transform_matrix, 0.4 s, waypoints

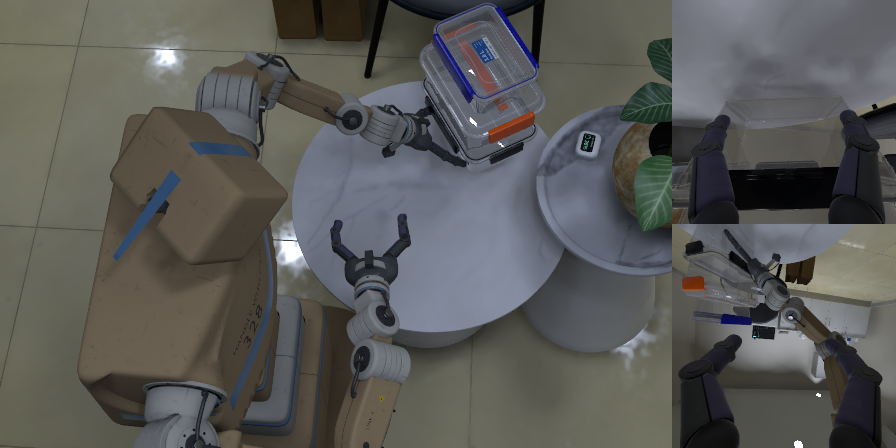R 268 201 333, -10 94 -34, -99 -13 -7, 99, tips 0 -58 146, 0 57 147. L 402 551 48, 58 34 -74, -50 87 0, 126, tips 0 75 146, 0 -73 147. Camera 368 -532 1945, -9 41 -91, 99 8 -6
right matrix: 0.109 -0.989 -0.096 0.268 -0.325 -0.127 0.937 0.201 -0.939 -0.070 -0.335 0.333; gripper: 0.099; thumb: 0.000 -0.058 0.146; index: 0.000 0.057 0.147
left matrix: -0.643 -0.498 0.582 0.402 -0.367 0.867 0.336 0.551 -0.673 0.003 -0.740 0.048; gripper: 0.126; thumb: 0.000 0.075 0.146; index: 0.000 -0.073 0.147

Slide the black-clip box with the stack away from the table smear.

right matrix: 0.108 -0.989 -0.096 0.268 -0.325 -0.127 0.937 0.201 -0.939 -0.070 -0.335 0.334; gripper: 0.100; thumb: 0.000 -0.059 0.146; index: 0.000 0.058 0.146
left matrix: -0.672 -0.426 0.605 0.413 -0.315 0.905 0.287 0.564 -0.670 0.002 -0.742 0.048; thumb: 0.000 0.075 0.147
